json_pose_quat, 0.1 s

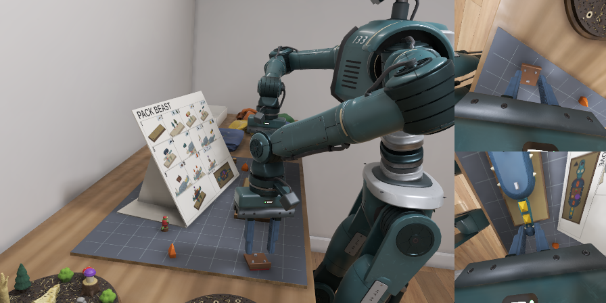R 328 -111 106, 0 -1 -100, 100 0 0, 19. L 301 356 53, 0 0 -100, 94 34 0, 35. Base. Camera 282 1112 461, 12 -95 -28, -99 -15 7
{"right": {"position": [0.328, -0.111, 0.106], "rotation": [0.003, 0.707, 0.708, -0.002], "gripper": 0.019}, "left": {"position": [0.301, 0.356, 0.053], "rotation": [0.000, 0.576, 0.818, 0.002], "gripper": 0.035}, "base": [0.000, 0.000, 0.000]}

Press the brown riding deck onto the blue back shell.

{"right": {"position": [0.328, -0.111, 0.108], "rotation": [0.001, 0.707, 0.708, -0.001], "gripper": 0.000}, "left": {"position": [0.300, 0.356, 0.053]}}
